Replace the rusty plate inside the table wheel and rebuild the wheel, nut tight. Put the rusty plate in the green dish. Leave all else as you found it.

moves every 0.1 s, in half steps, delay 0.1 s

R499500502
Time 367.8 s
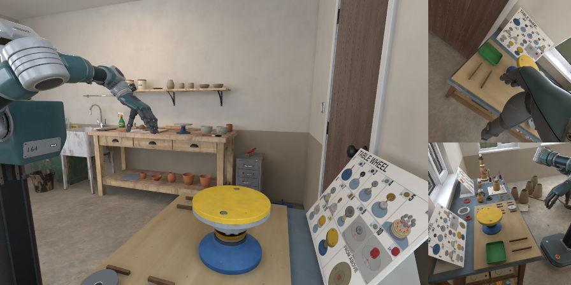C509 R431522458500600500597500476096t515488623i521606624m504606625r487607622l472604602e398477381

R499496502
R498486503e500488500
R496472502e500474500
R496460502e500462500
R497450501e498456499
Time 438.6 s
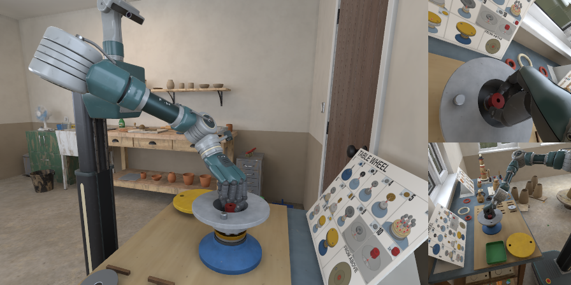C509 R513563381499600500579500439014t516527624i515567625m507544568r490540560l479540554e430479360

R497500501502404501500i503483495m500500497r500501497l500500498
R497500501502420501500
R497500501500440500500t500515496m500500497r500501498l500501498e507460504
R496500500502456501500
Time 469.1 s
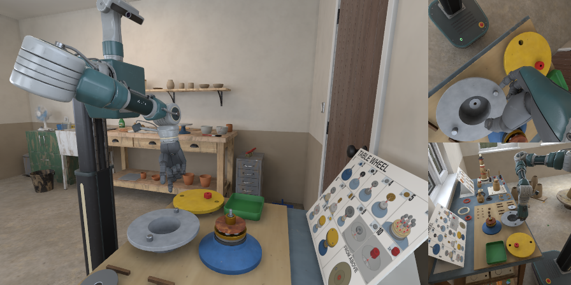C509 R467559411503579439516560578045t515505625i515587625m506544574r490540567l479539560e423484357

R565470460519568477500t500501500i500497500m501500500r500500499l500500499
R567486459519568477500t500502500i500497500m501500500l499500500
R569492458518566478500m500500501l500500501
R568498455518566478500
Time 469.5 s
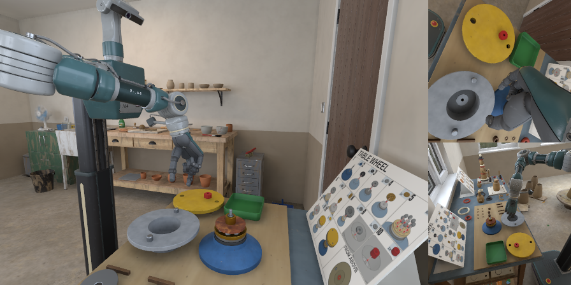C509 R480553403490588453559543568039t515510625i515583626m507544574r490540566l478539559e415482354

R568500455519566477500t500501500
R565502456519568477500
R564502457519568477500e497508501
R564506457518566478500
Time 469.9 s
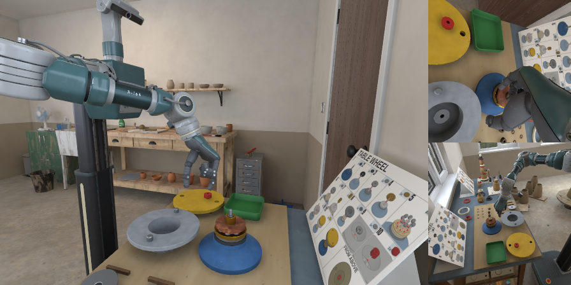C509 R493554394485595472590524536038t515510625i515583626m506544575r490540566l479539560e412484353

R563508459518566476500
R560514460516566477500
R555516461518564478500
R548516468516556482500
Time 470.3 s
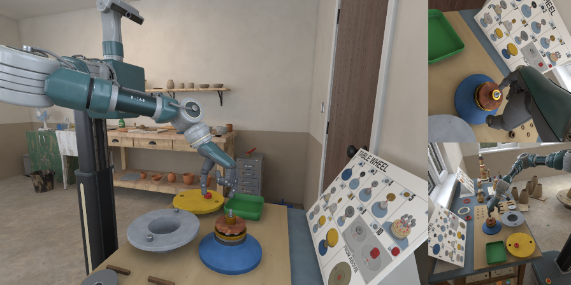C509 R507556386492599491600508494038t515510625i515583626m506544575r490540566l479539560e414487354

R535512477512544484500
R522508488506528490500
hold
hold
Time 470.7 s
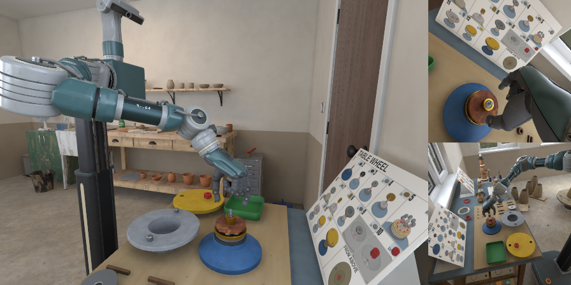C509 R514558381500600501595501467038t515510625i515583626m506544575r490540566l479539560e416491356

R499498502
hold
R499502502t500501500i500498500
R497522501t500507500i500492500
R496546500t500510500i500489500e502514504
R496558500t500510500i500488500e506518506
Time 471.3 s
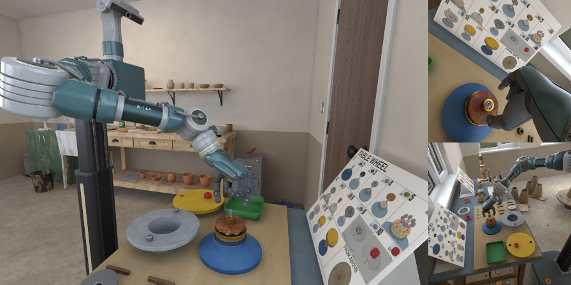C509 R514560381500600500595500467035t515512625i515580626m506544575r490540566l479539560e416492356

R497552501498500499500t500510500i500487500e506518506
R497532501t499511500i500487500
Rt500511499i500493499
Rt500501499
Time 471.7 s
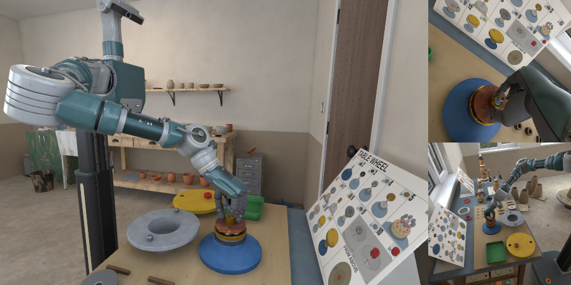C509 R514570380500600500595500467015t515525625i515565626m506544575r490540566l479539560e417496357

Rt501506498i501491497m500500498r500501499l500500499
Rt501512496i502484495m500500497r500500497l500500497
Rt501517495i503481494m500500497l501500497
Ri503483494m500500497r500500497
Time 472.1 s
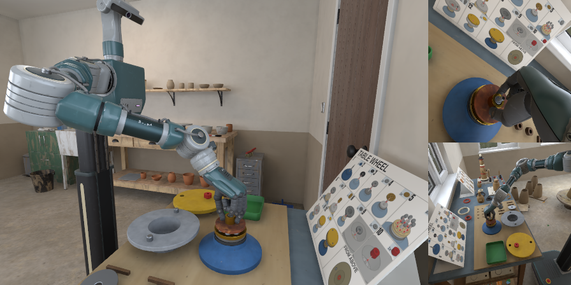C509 R513570380500600500595500467013t515526624i515564625m506544573r490540565l479539559e417496357

Rt501517495i503482494m500500497r500500497l501501497
Rm500500497
Rm500500497r500500497l500500498
Rm500500497r500500497l500500498
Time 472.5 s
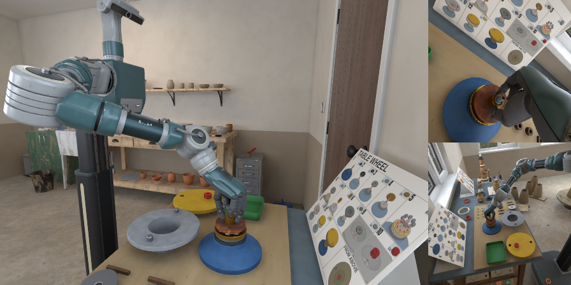C509 R513570380500600500595500467012t515527624i515563625m506544570r490540561l479540555e417496357

R499496502
Rm500500497r500501498l500501498
hold
hold
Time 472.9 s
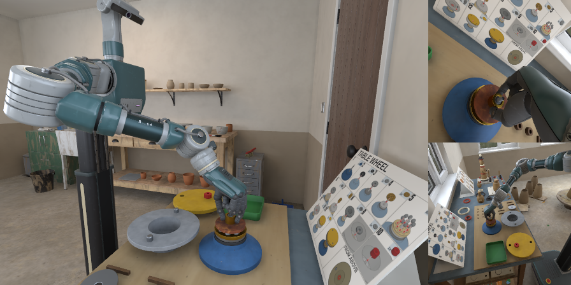C509 R513570380500600500595500467012t515527624i515563625m506544566r491540558l479540553e417496357

R498476503t502516496m500501497r499501499l500501499
R498452503
R494426513
R488420528r500501499l500500499
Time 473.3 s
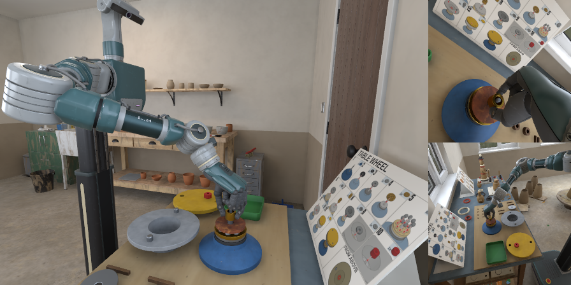C509 R513566380500600500595500467013t515527624i515563625m507545563r490541557l478541552e417494356

R473442559
R459476585e498498499
R450498603e510504504
R449502605
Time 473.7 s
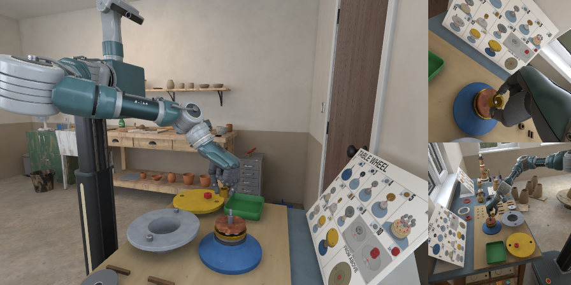C509 R508555390500600500595500467013t515526624i515563625m507545562r490542556l478541551e415491355

R449504605
R450504603
R450502603
R450504603
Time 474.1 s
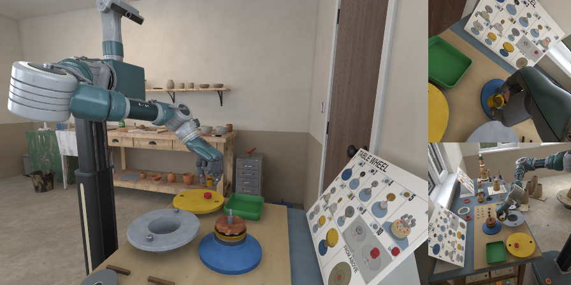C509 R498556411500600499594499467013t515526624i515563625m507545562r490542556l478541551e420494358

R450504603e551530532
R450504603500500500500e557532538
R451510602e559538546
R454526594e552548553
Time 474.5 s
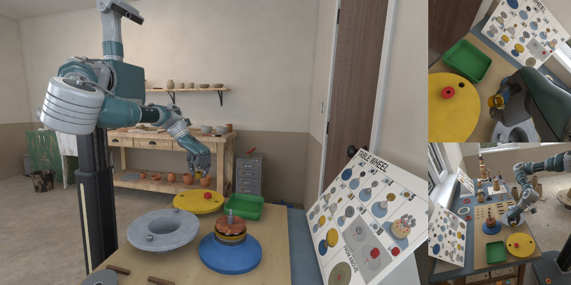C509 R488557431500600500594499467013t515526624i515563625m507545562r490542556l478541551e430501364

R464556574e533554546
R475584548e510556537
R486596522e491550523
R495592509e484540514
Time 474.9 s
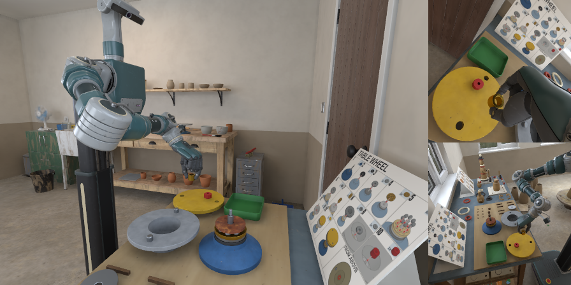C509 R481567446500600500594500467013t515526624i515563625m507545562r490542556l478541551e438512374

R498572503e486528508
R498550503e491518504
R499524502
hold
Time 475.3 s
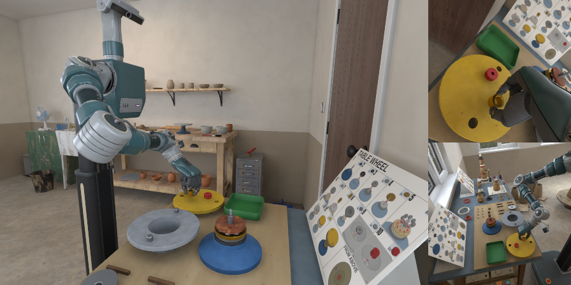C509 R481582447500600500594500467013t515526624i515563625m507545562r490542556l478541551e436518377

hold
R499498502
hold
Rt501509498i502491497
R499498502t500499500i500499500
R499496502i500501500
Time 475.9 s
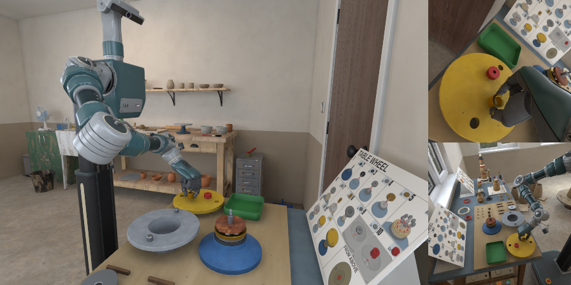C509 R481584447500600500594500467013t515526624i515563625m507545562r490542556l478541551e435519377

R499494502t500499500i499502500
R499484502t500499500i500502500
R499470502t500497500i500502500
R499456502t500492500i500509500m500499504r500500503l500500502
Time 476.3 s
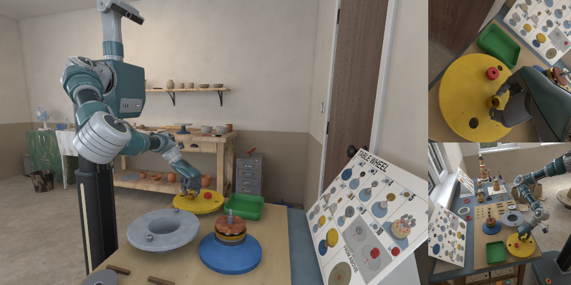C509 R481582447500600500594500467016t515524624i515565626m507545562r490542556l478541551e435518377

R498452503t500488500i500514500m500499506r500499504l500499503
R498462503t500491500r500498508l501498506
R500480504t500496500m500500506r500499506e508486495
Rm500500506l500500503
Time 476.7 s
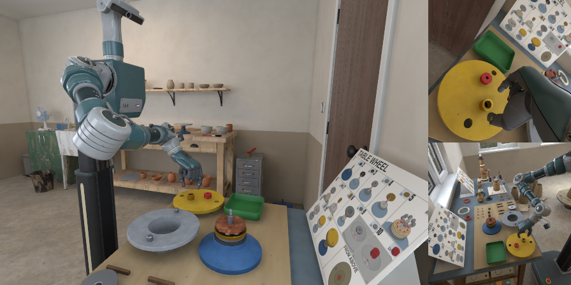C509 R481574447500600500594500467032t515514624i515578626m507544568r490541560l478540554e436516375

Ri500501500m500499505r500500502l500500502
Rr500500502l500500502
hold
hold
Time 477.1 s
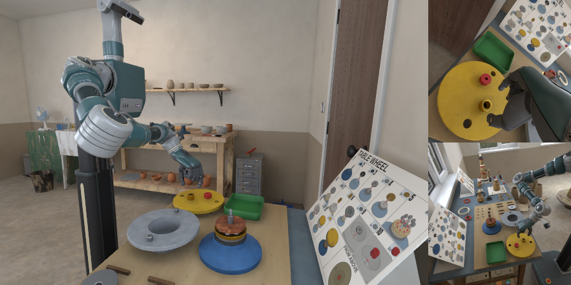C509 R481573447500600500594500467034t515513624i515580626m507543574r490540566l478540559e437515375

hold
hold
R499500502
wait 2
R509492482t500495500i500505500
R520480460t500489500i500511500
R534468434t500484500i500516500
R541460419t500482499i500517499
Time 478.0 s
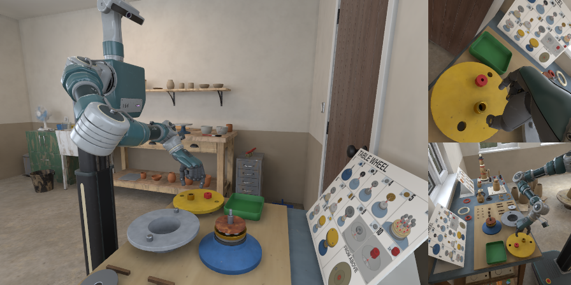C509 R483571443500600500594500467041t515509625i515585626m507543574r490540566l478540559e435512372

R545458408t500484498i500515498
R546460406503500499500e451438451
R547468405506500499500
R548476403507500497500
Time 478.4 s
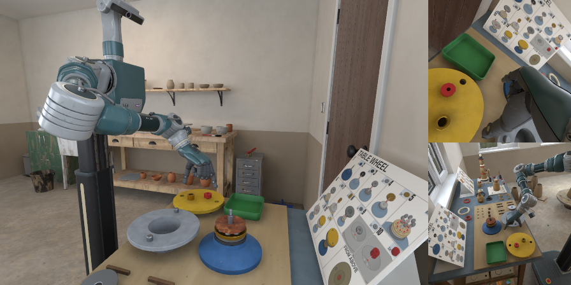C509 R492564425500600500594500467071t515489623i515605624m507543574r490540566l478540559e426501362

R549488398509500496500
R549494398510500495500
R547502397512500496500
R549506398513500494500e472478488
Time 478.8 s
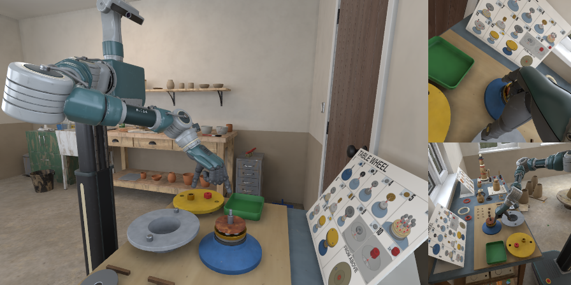C509 R502561405502600507595500467072t515487623i515604624m507543574r490540566l478540559e416494356

R547512402513500494500
R541518410513502494500
R527530441509500496500
R513538471504500498500
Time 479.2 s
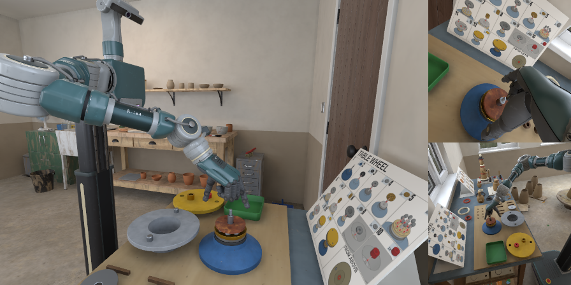C509 R512563385505599516595500468072t515487623i515604624m507543574r490540566l478540559e412491354

R503528495
hold
hold
hold
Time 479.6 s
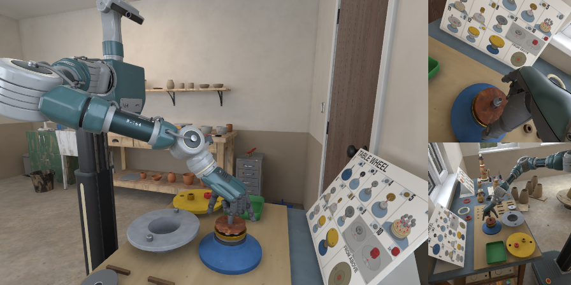C509 R514568381506598518595500468072t515487623i515604624m507543574r490540566l478540559e413493355

hold
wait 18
R497510501
R496520500
R496526500
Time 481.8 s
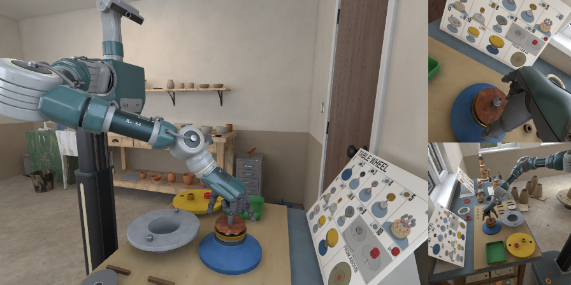C509 R514569381506598518595500468072t515487623i515604624m507543574r490540566l478540559e413493355

R497522501
R498512503
R498504503
hold
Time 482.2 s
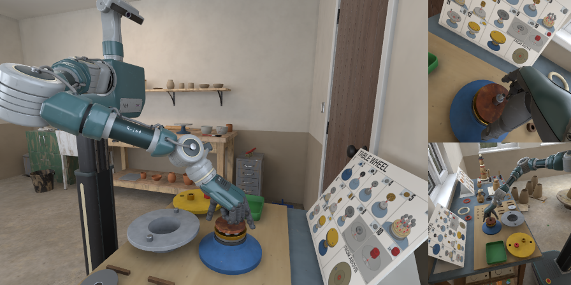C509 R513573380506598518595500467072t515487623i515604624m507543574r490540566l478540559e413495356

hold
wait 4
R498502503t500509502i500496501
R500504504t500515501i500491501
R500504504t500516501i500488501
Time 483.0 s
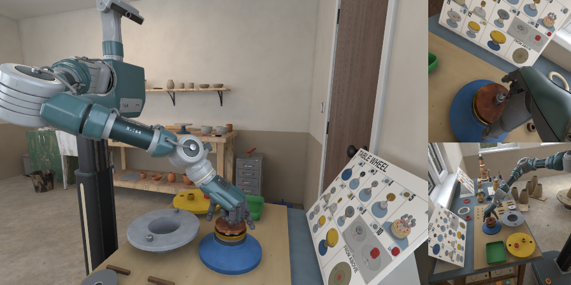C509 R513573380506598518595500467069t515489623i515603625m507543574r490540566l478540559e413495356

Rt500512500i500491500
Rt500503500i500490499
Rt500505501i500498501
R499498502t501514500i501490501m500500498r500500498l501500499
